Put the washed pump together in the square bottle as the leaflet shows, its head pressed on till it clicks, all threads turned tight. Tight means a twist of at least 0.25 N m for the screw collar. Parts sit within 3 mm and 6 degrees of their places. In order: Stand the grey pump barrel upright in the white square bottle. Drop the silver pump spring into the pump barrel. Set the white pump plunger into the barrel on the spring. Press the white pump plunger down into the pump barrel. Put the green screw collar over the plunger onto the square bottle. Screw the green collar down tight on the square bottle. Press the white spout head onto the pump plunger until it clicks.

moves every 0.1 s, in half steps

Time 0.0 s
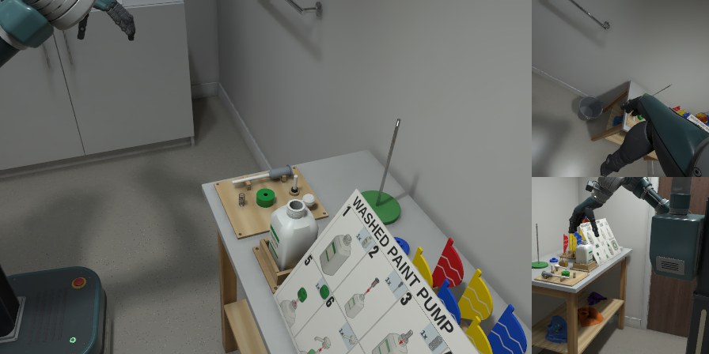C539 R406617530500600500598500520096t515488623i521606624m504606625r487607622l472604602e415565449

R498500500
B503500498
B510500494
R498500502 B521501488
B532501481
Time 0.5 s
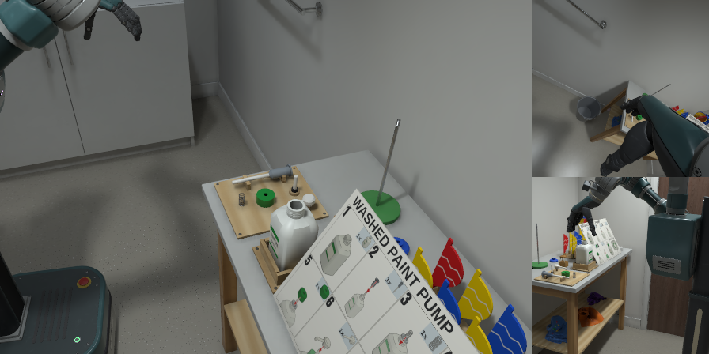C539 R412617530500600501598500517096t515488623i521606624m504606625r487607622l472604602e418565449

B541501476
B546501473
B549501471
B550501470
B550501470
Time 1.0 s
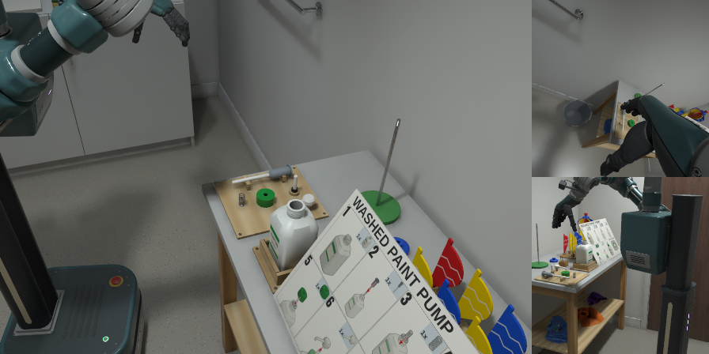C539 R443617525500600500600500507096t515488623i521606624m504606625r487607622l472604602e439565444

B546501473
B540501476
B532501481
B523501486
B513500492
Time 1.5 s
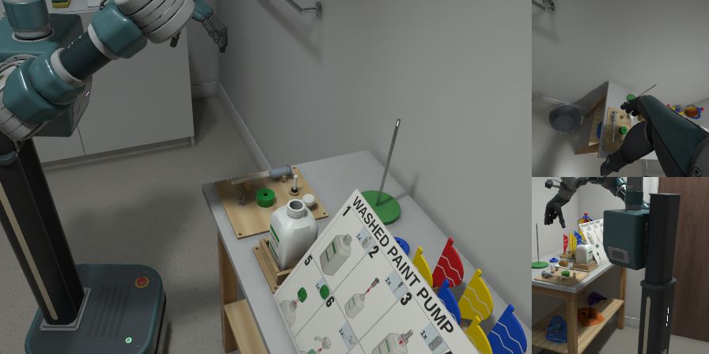C539 R464617520500600501600500500096t515488623i521606624m504606625r487607622l472604602e456565439

hold
hold
hold
hold
hold
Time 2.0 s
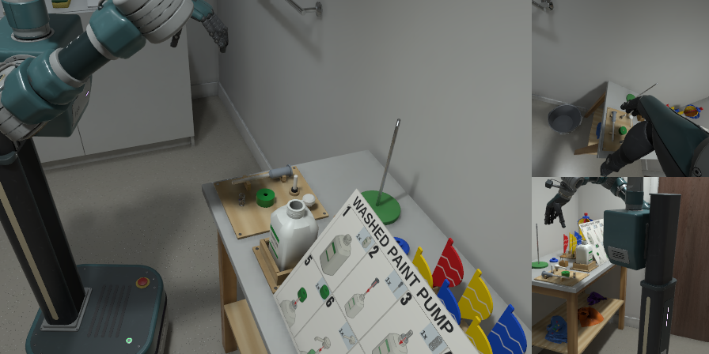C539 R464617520500600500600500499096t515488623i521606624m504606625r487607622l472604602e456565439

hold
hold
hold
hold
Ri499500500m500495500r500499500
Ri497500500m500471496r500482501l500495503
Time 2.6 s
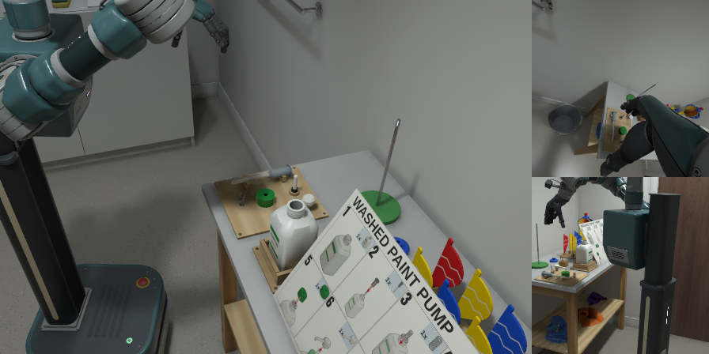C539 R464617520500600500600500499096t515488623i521606624m504605625r487606622l472604602e456565439

Ri495500500m501447477r501452490l503467506
Rm502448460r502438461l507440489
Ri497500500m502470456r502458450l507444460
Rr501484463l502472455
Rm500499489r501498481l501495473
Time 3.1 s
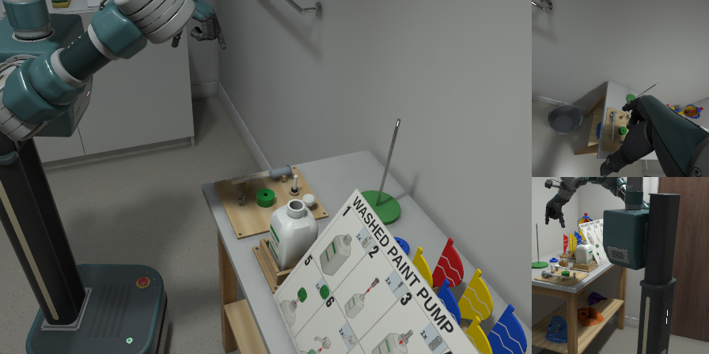C539 R464617520500600500600500499071t515488623i515605624m506544577r490540574l479537571e457565439

Rm500500497
R500502500t500502501i500494502r500500495l501501495
R506508498500504500500t500507501i500488501
R513516495500512500500t500512501i500486501
R528530489500522500500t500514501i500489500
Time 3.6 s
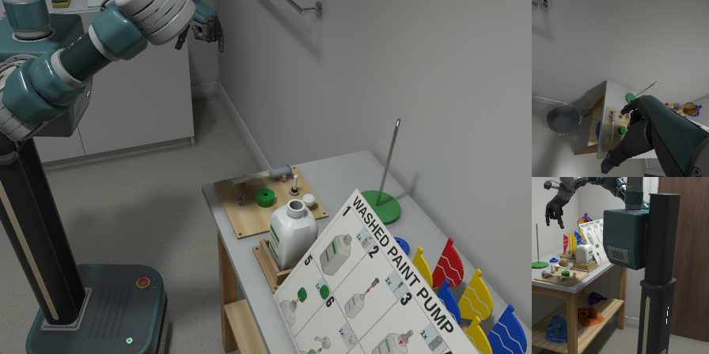C539 R466619519500600501600500496060t515493624i515593626m506544575r490540566l479539560e457566439

R541544483500528500500i500490500
R548552479500534500500i500488500
R550554479500536500500t500503498i500489500
R550556479498536499500t500508500i500489500
R552556478498538499500t500511500i500495500
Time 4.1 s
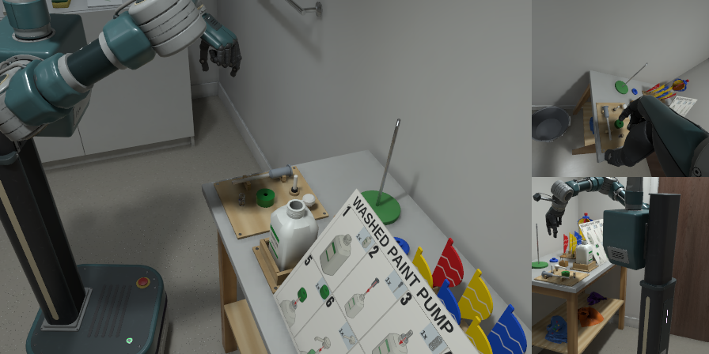C539 R479632513500600500594500466038t515507625i515576626m506544575r490540566l479539559e461572440

R552556478499538498500t500511500i500495500
R552556478500536500500t500509500e515530511
R552556478500536500500t500500499i500496499e514530513
R552554478500538500500t500506499i500490498m500500498r500501499l500500499
R552554478499538498500t500503500i499500500m500499500r500501500l500499500
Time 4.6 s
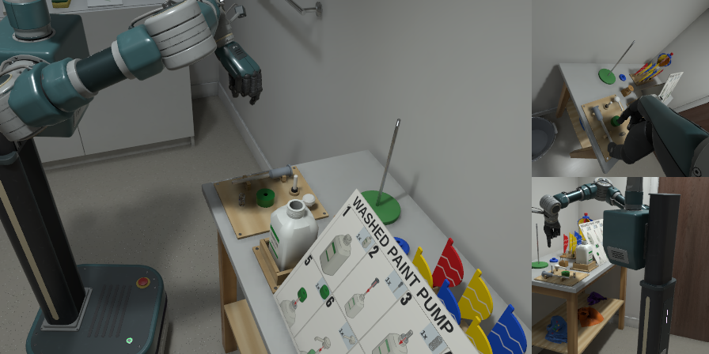C539 R493648507499600500577501436023t515518624i515568625m506544574r490540566l479539559e465581444

R552556476499536498500t500504500r500500501
R552560478499536498500i500505501m500500501l500500501e520556511
R552562478500534500500e523574509
R552572478500532500500e524596504
R552578478499530498500e519608503
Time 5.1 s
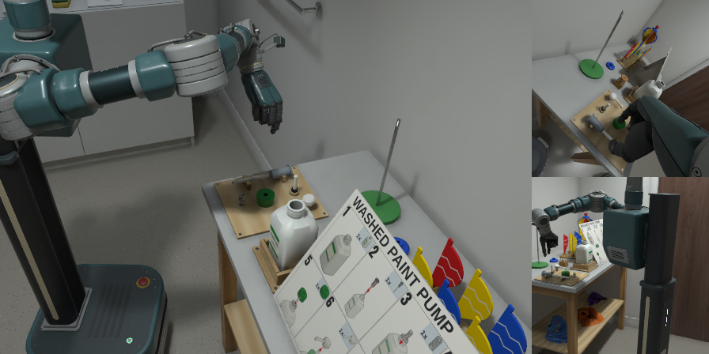C539 R508664501500600500552500415020t515522624i515571626m506543574r490540566l478539560e471598446

R550580479499528498500e513612509
R546578480499524498500
R535562485500518500500
R522538490500512500500
R509520496499508498500e497538505
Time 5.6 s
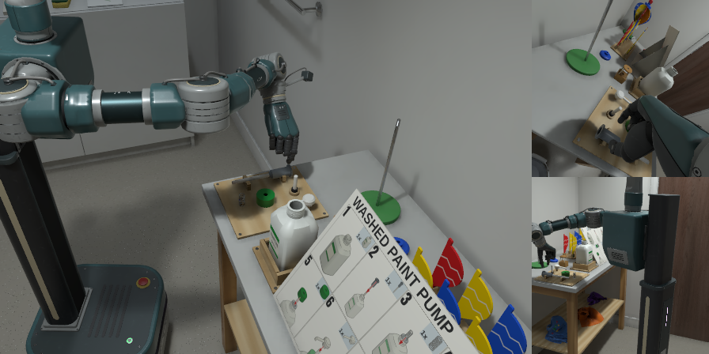C539 R519682496499600500534500406020t515522624i515571626m506543574r490540566l478539560e472617449

hold
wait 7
R496498501
hold
hold
hold
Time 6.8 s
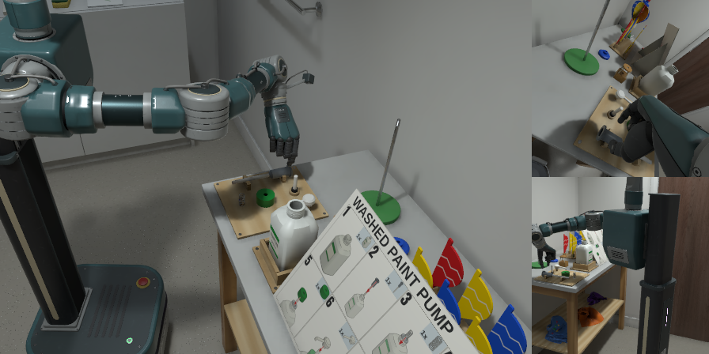C539 R519683496500600500533500406020t515522624i515571626m506543574r490540566l478539560e472621449

R499516502
R499532504
R499546504e495538512
R499548504500498500500e495546512
R499540502e494540508
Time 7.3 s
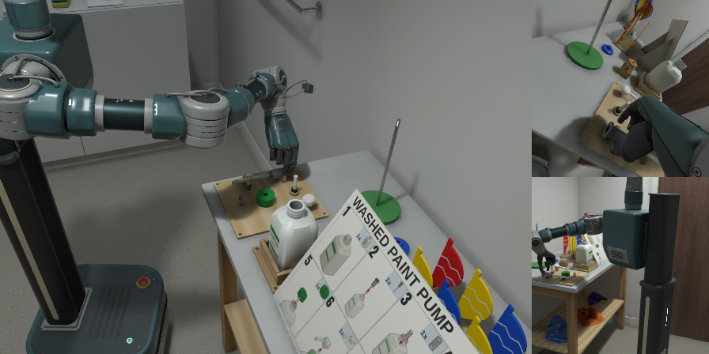C539 R520692496500600500533500406020t515522624i515571626m506543574r490540566l478539560e471627450

R498524501500500500500e495522505
R498510501e497508505
Re499502504
hold
hold
Rt499502500i499496499
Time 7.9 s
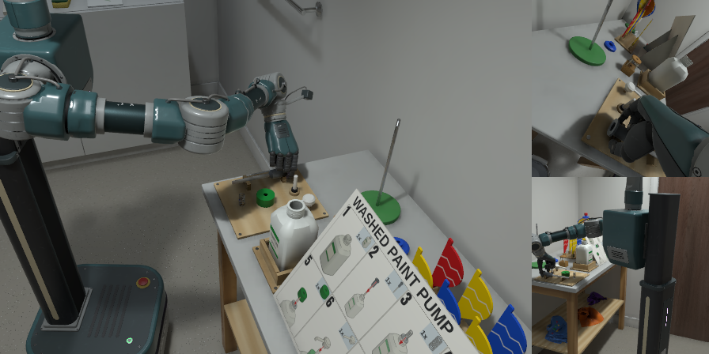C539 R520695496499600500534500406020t515522624i515572626m506543574r490540566l478539560e470630451

Rt500504501i500494500
Rt500504500i500495500
Rt500505500i500495500
Rt500500499i500494500
Rt500499500i500494500
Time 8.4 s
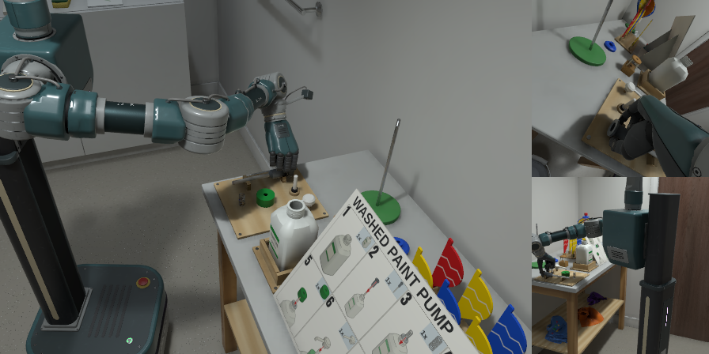C539 R520695497499600500534500406014t516525624i515566626m506543574r490540566l478539560e470630451

Rt500505499i500495498r500500499l501500499
Rt500514497i501488496m500500497r500500497l501500497
Rt501521494i503481493
Rt501519494i503480493m500500497r500500497l501500497
R496496501t501519494m500500497r500500497l501500497
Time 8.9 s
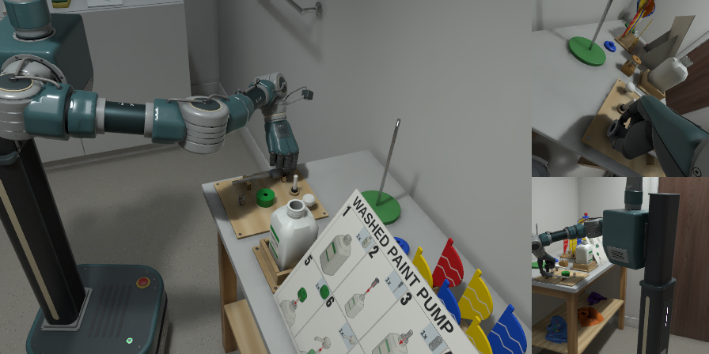C539 R520695496500600500533500406009t516530624i515564625m506544571r490540563l479539557e470630451

R496486501i503479492m500500497r500500497
R496470501m500500497r500500497l500500498
R493444498501500496500i504480493m500500497r500501497l500500498
R492422492504500491500e510454468
R489416480508498481500t500513496i502487496m500500497r500501497l500501498e511436446
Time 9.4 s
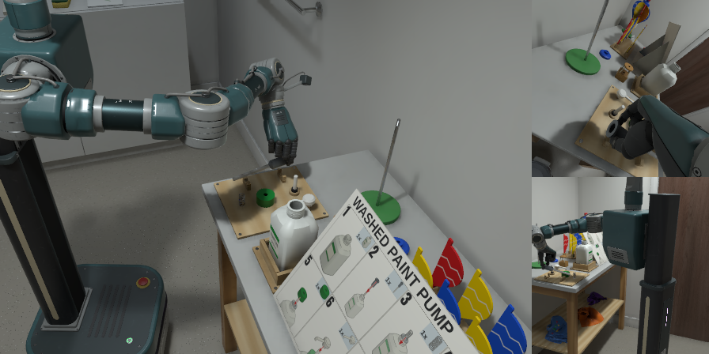C539 R519682495504600502534500406009t516530624i517563625m506544567r490541559l479539553e472624447

R484416471512498474500t500507498i499492498m500500497
R478416464515496469500t501508498i500491497m500500497r500501498
R478418462516496467500t501511497i501489496m500501498l500501499e494454415
R477416460516496465500t501514497i502486496r500501499e489452418
R477418459516496465500t502516495i503485495r499501499l500501499e484458422
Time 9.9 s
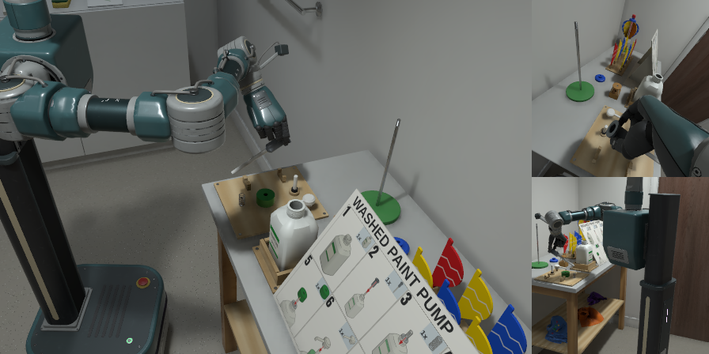C539 R515660486534593516538502407010t516529624i515563625m507545563r490542556l478541551e471610425

R479420450516496465500t502514496i502487496r499502499
R480420441516498465500t502515495i503485495
R482420430516498465500t501508498i501491498
R482422424516496465500t500507498i501492498
R484422422516496465500
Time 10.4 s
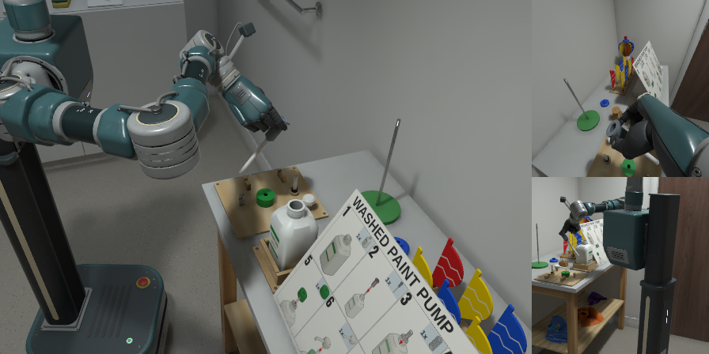C539 R511638468561574530541503409010t516529624i516564625m507545563r490543556l478542551e462603400

R484424422516496467500
R486426421516496465500
R486430421516496465500t501508498
R491442418516496465500
R496458414516498465500e396526409
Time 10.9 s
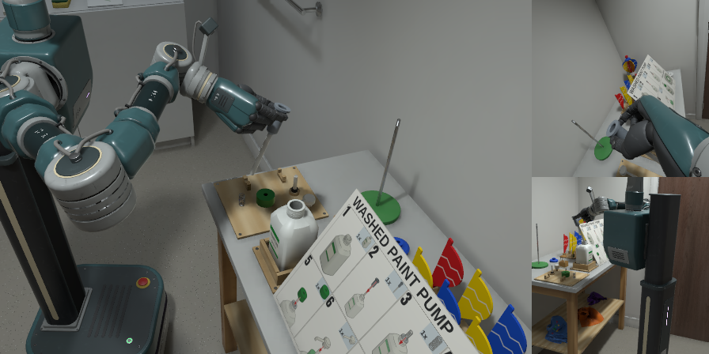C539 R509619446579546541546502411010t516529624i516564625m507545563r490543556l478542551e442605374

R501474409518498464500t501509498i501490497e386536418
R505484408517496462500t501508498i501491497e378542428
R505492410516496465500t501509498i501490497e380536443
R505494418515498469500t501512497i502489497
R503494441510498477500t500509498i501491498
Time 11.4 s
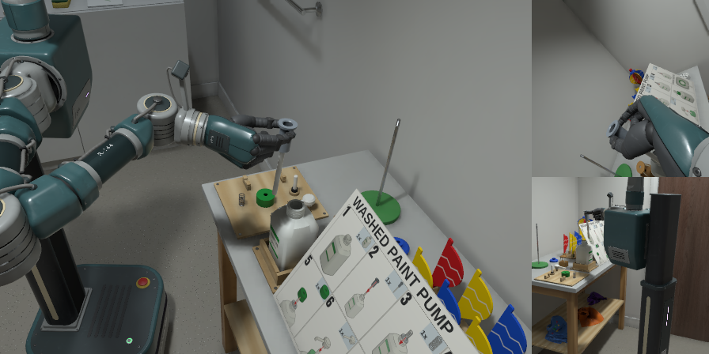C539 R511615423587514548548501412010t516529624i515563625m507545563r490543556l478542551e413613358

R503496464506498484500t500508498i501492498
R501496481504498491500
R498498492t501508498
R498498499
hold
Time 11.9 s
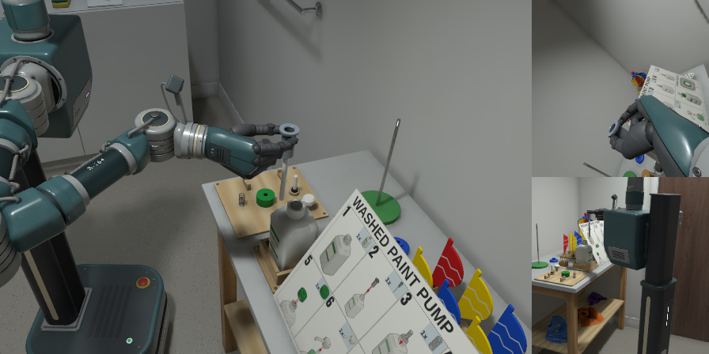C539 R511614419587508549549500413010t516529624i515564625m507545563r490543556l478542551e406616356

hold
hold
hold
hold
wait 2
Re500514500
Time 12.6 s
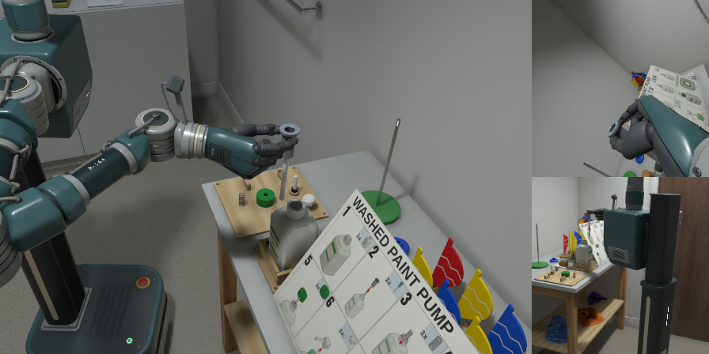C539 R511614419587508549549500413010t516529624i515564625m507545563r490543556l478542551e406616356

R497498505
hold
hold
hold
R510504508e509514504
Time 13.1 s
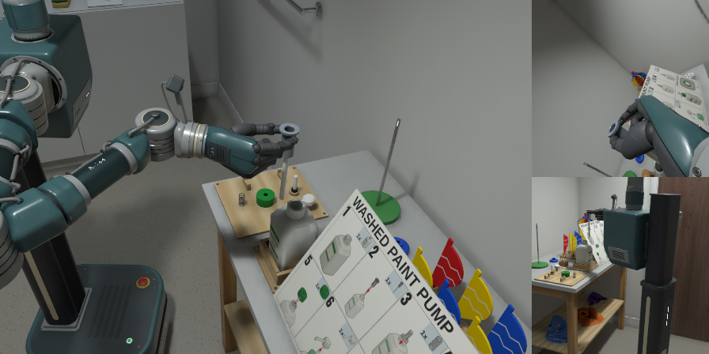C539 R511614419587508549549500413010t516529624i515564625m507545563r490543556l478542551e406617356

R522512513
R531522517
R531528517498500501500
R520548511e517542510
R506566507e500564508
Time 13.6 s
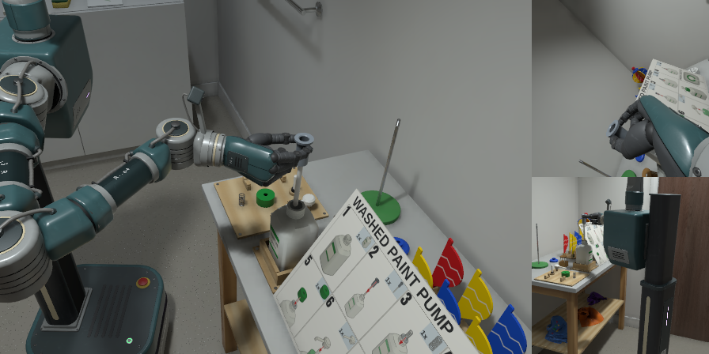C539 R518623423587509549550499413010t516529624i515564625m507545563r490543556l478542551e414623358

R497580503e488576509
R494582502e482574511
R496582501502502499500e479578514
R496578501e477572516
R497568503e479560516
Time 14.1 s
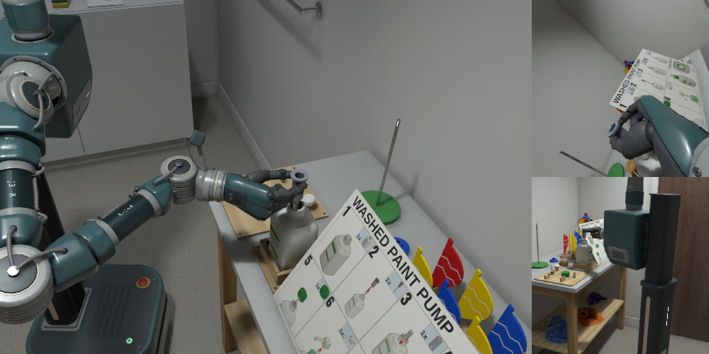C539 R518645422587509549549500413010t516529624i515564625m507545563r490543556l478542551e410643362

R496554501e481544513
R497542503e483538513
R499540502e485534512
R499534502e487530512
R499526502e490522509
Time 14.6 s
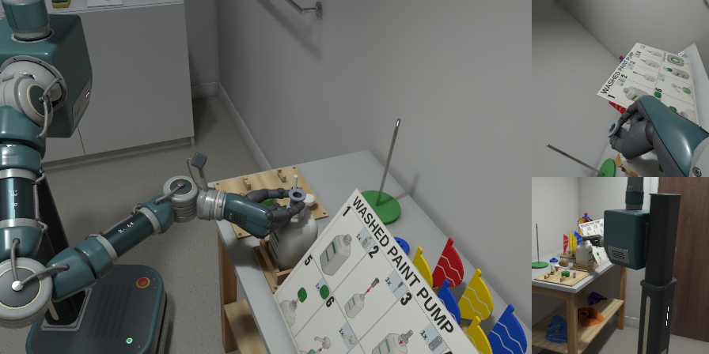C539 R518655422587508549549500413010t516529624i515564625m507545563r490543556l478542551e406654365

R497512503e493512504
hold
hold
R499500502t499507499
R499502502t500503499i501496499e495508503
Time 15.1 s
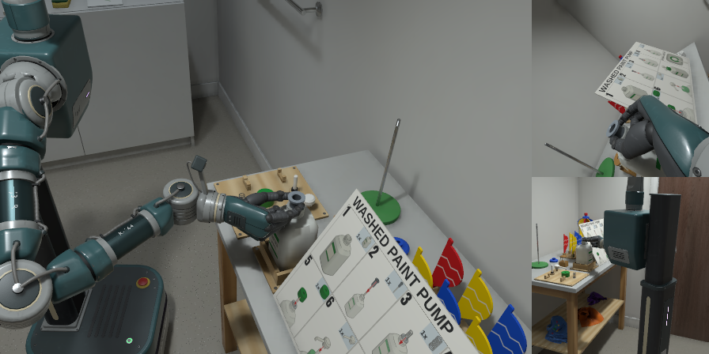C539 R518657423587509549549500413010t516529624i515564625m507545563r490543556l478542551e405656366

Rt501500500i500501500e493510504
Rt501499500
Rt501499500i500502500
Rt500498500i500502500
R496490501t500496500i500504500
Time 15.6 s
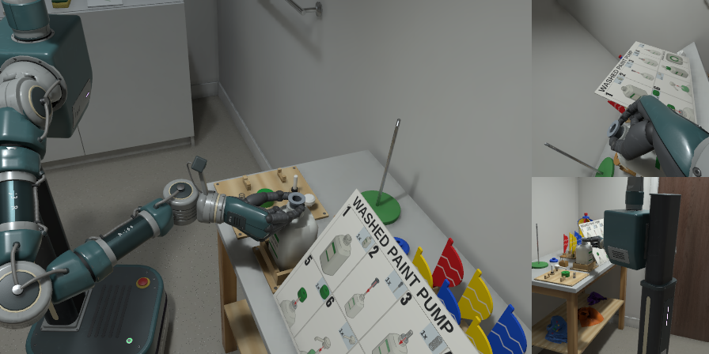C539 R518657423587509549549500413014t516526624i515567625m507545563r490543556l478542551e404657367

R492480500498500501500t500492500i500509500m500499505r500498504l500499504
R488472503495498503500t499493500m500498507l500499503
R484468508492496508500m500498507r500498507l501498506
R480476520485492514500i500501500m500500506r500500504l501500503
R477488531478488518500r500500504l500501503
